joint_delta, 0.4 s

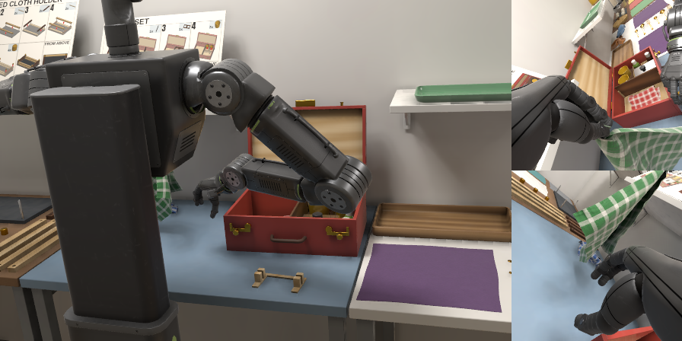R joints 6 50 -58 135 14 -34 18, 304 -23 943, 20 32 -93, 49 79 37, 48, tips 13 9 104, 20 70 105, 5 70 105, -9 34 55, -18 32 50. L joints 67 75 -59 135 99 -51 -9, 389 148 1173, 9 -19 -98, -41 89 -21, 0, tips 12 -33 105, 21 -38 104, 5 -42 106, -9 -36 47, -18 -35 43. Torso joints 841. Base. Camera -985 -623 1468, 90 32 -29, 30 -95 -8

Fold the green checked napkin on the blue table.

R499500501500498499500501t500500500i500500500r500500500l501500500 Lt503476489i496507496m498512493r500500499l500500500 B500500500
